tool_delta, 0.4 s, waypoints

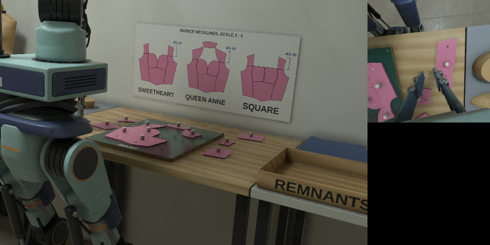R -360 345 1534, 1 100 0, -95 1 32, 30. Base. Camera 417, 2 23 97, 100 -7 0

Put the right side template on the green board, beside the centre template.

R501562507499500500500 B500500500
